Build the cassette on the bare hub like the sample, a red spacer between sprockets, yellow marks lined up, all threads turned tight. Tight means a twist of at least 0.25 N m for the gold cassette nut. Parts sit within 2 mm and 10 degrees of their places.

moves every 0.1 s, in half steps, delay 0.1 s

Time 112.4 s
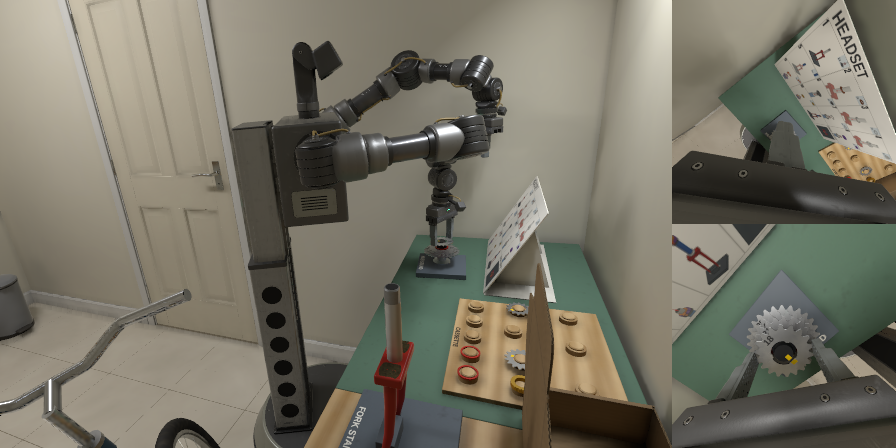C519 R582633558500600500423500436075e582540503 L625570587500600500535500406000e565494611

R500512500
R500512500
R500512500
R500512500
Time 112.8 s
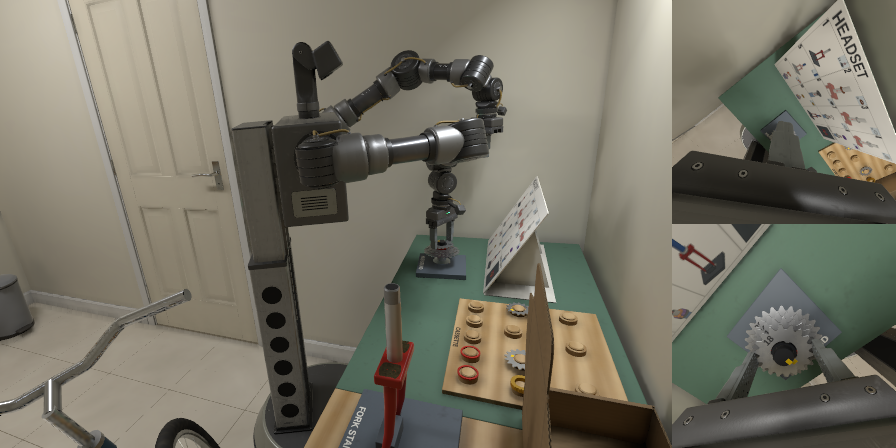C519 R581635558500600500423500436075e582541503 L625570587500600500535500406000e565494611

R500508500
hold
hold
hold
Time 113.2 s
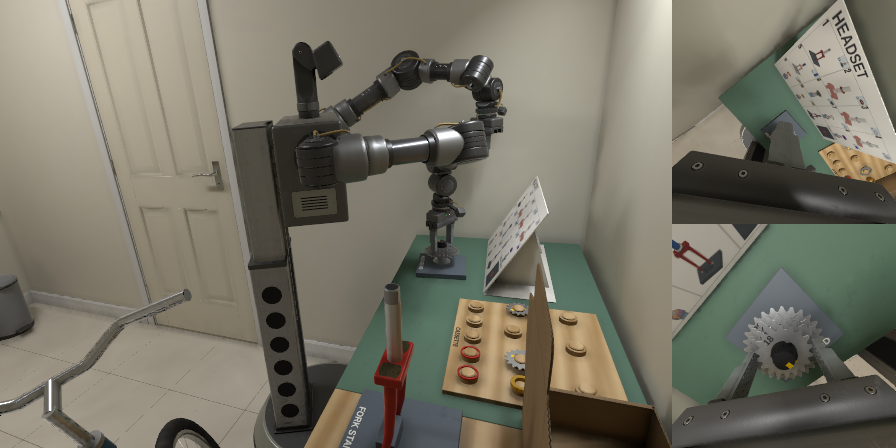C519 R581637558500600500423500436075e582543503 L625570587500600500535500406000e565494611

hold
hold
R498502501
hold
R500500500
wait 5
R500500500500500500511
hold
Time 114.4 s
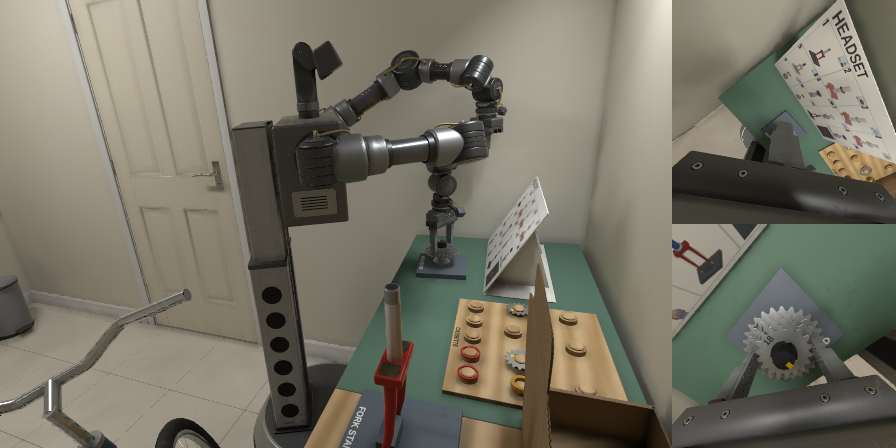C519 R581637558500600500423500436075e582543503 L625570587500600500535500406000e565494611

hold
hold
R498498499
R497478490499498498500
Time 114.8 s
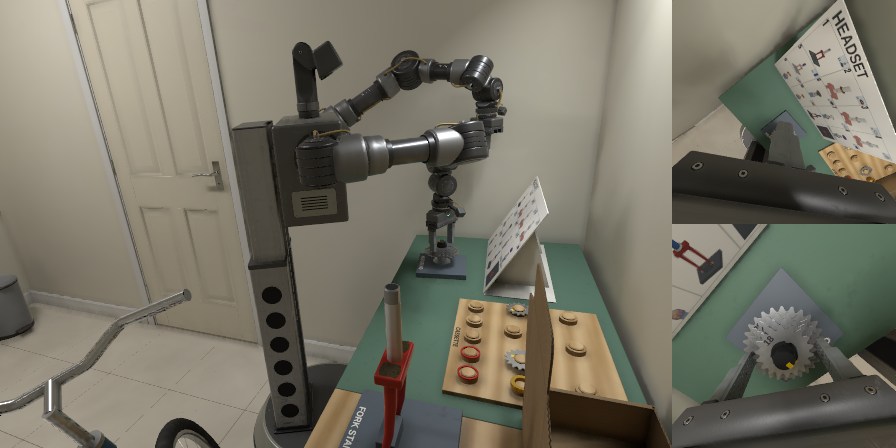C519 R582637558500600500423500436086e582543503 L625570587500600500535500406000e565494611

R496450478e504444476
R495446450500496500500e506434453
R490464416500492500500e509452423
R488486392501490502500e510478398
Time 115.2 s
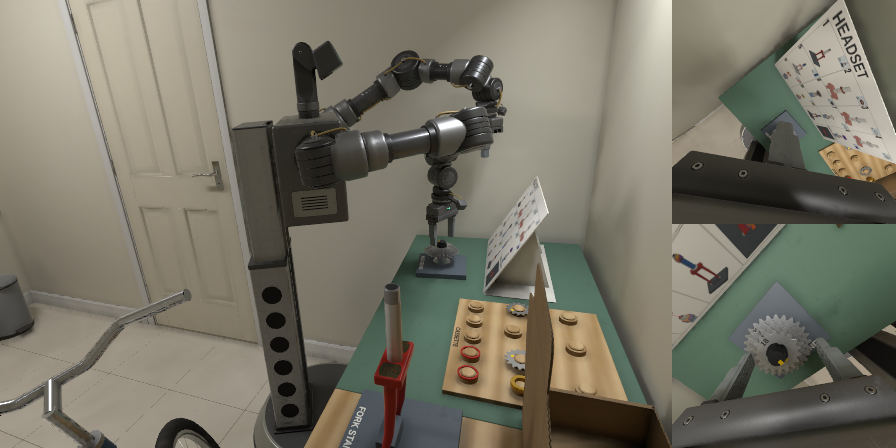C519 R581629551501600500425500434086e583534498 L625570587500600500535500406000e565494611

R488500385501490502500e507490393
R488504385500490500500
R487504388500490500500
R485502388498488501500
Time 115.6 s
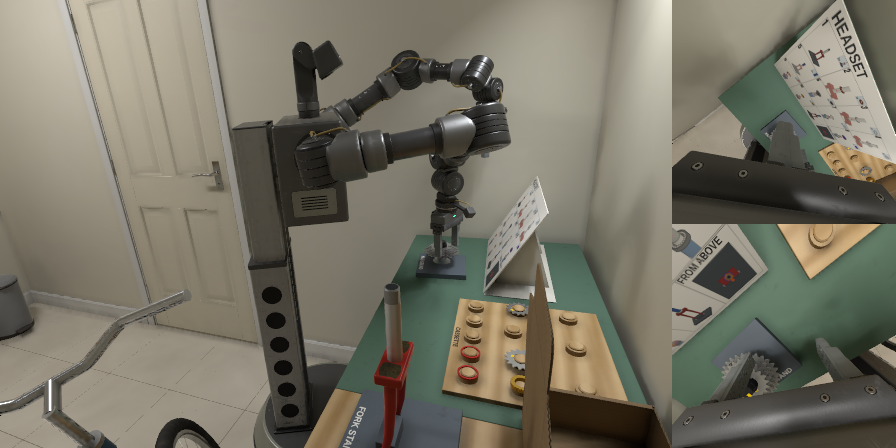C519 R578628528501600500430501429086e584531477 L625570587500600500535500406000e565494611

R486504386498488501500
R486504386500486500500
R487504388501486502500
R486504386498484501500
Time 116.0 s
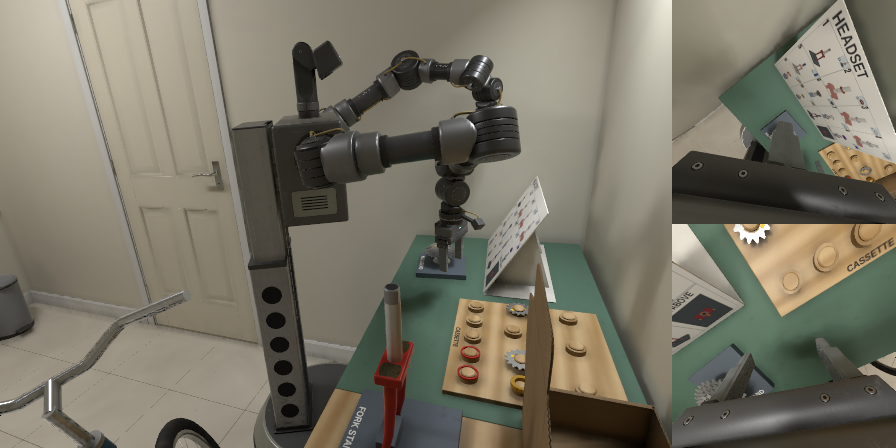C519 R575629502501600501438501422086e579532448 L625570587500600500535500406000e565494611

R487504388498484501500
R487504388500484500500
R487502390500486500500
R488502385500486500500
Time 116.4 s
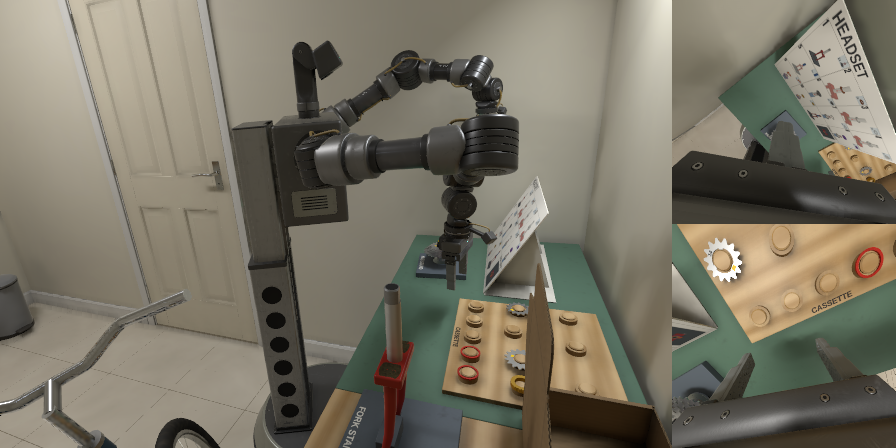C519 R573630482500600501446501416086e571533430 L625570587500600500535500406000e565494611

R488504385498486501500
R486506386498488501500
R487508390500488500500e409504421
R488516392500488500500e409512429
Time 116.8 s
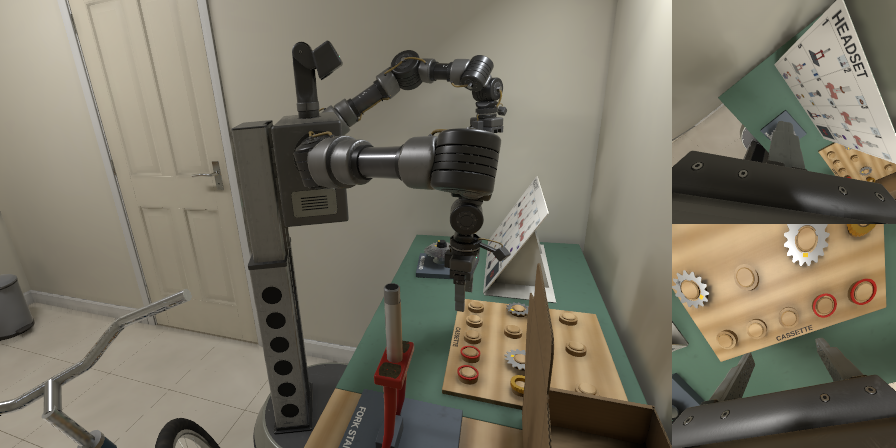C519 R571631458500600500454500411086e554535410 L625570587500600500535500406000e565494611

R488528402500490500500e422520446
R490540422498490501500
R495542452498490499500
R498536478499492498500
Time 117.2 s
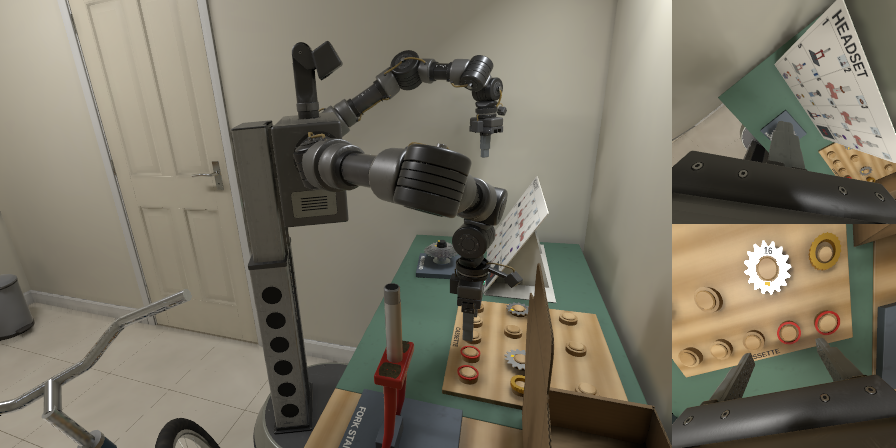C519 R569638439500600500461500408086e536539397 L625570587500600500535500406000e565494611

R500526492500496500500
R499514498
hold
hold
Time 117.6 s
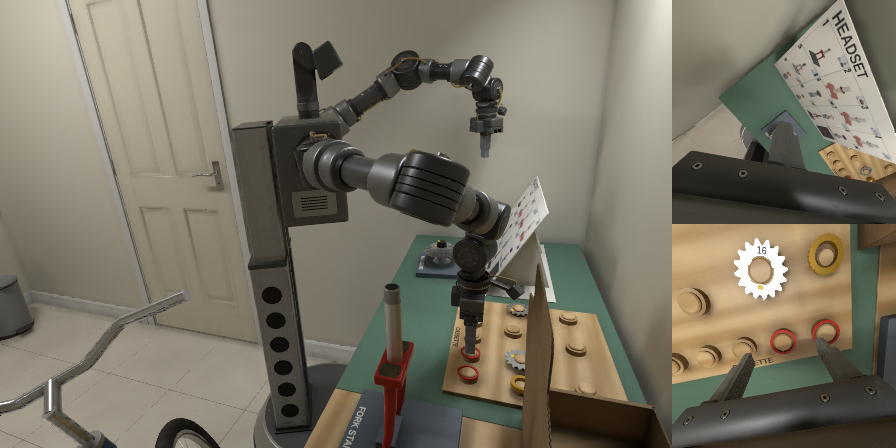C519 R569642438500600500463500407086e536541397 L625570587500600500535500406000e565494611

R501500502
hold
hold
hold
R499514502500500500472
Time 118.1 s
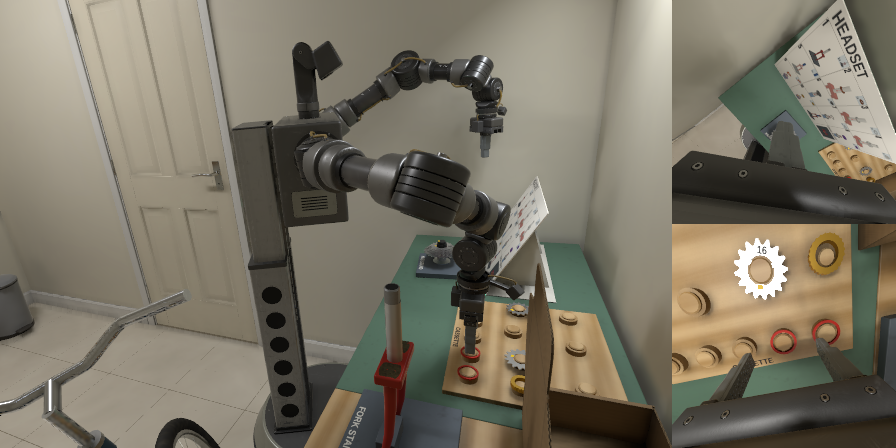C519 R569642438500600500463500407086e536541397 L625570587500600500535500406000e565494611

R499528504e505526503 Le500500500
R499534504e502532501
R501530502e502524501
R500522500e503516503
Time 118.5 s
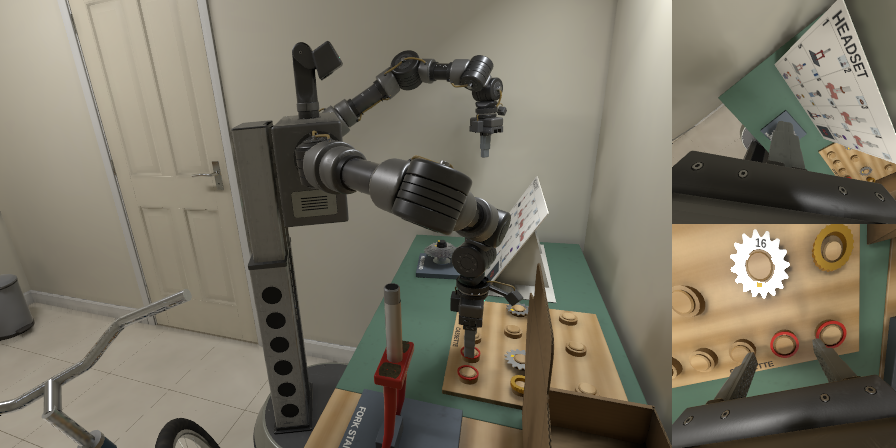C519 R569647439500600500463500407070e537545397 L625570587500600500535500406000e565495611

R500516500
R500512500
R500510500
hold
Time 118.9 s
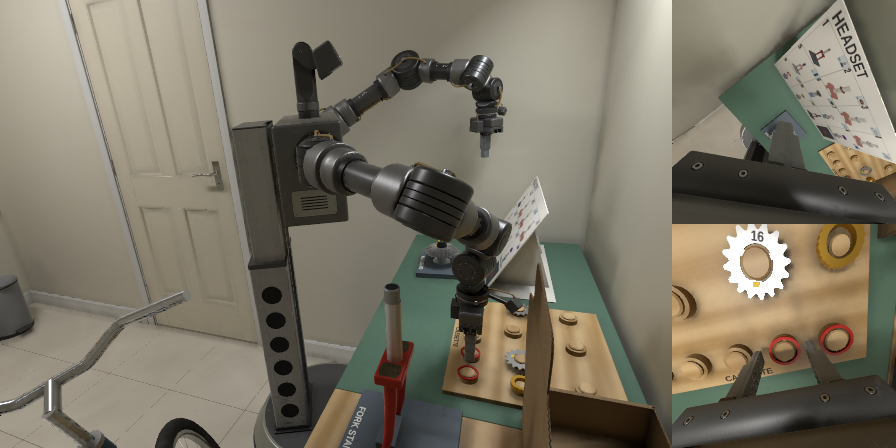C519 R569651439500600500463500407058e538548398 L625570587500600500535500406000e565494611

R500502500498498501500
hold
hold
hold
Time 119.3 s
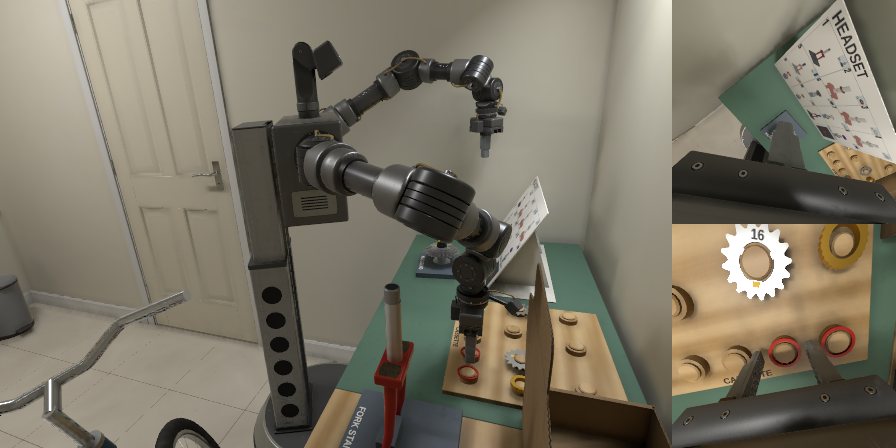C519 R569651439500600500464500407058e538548398 L625570587500600500535500406000e565494611

R498500501500500500473
hold
hold
hold
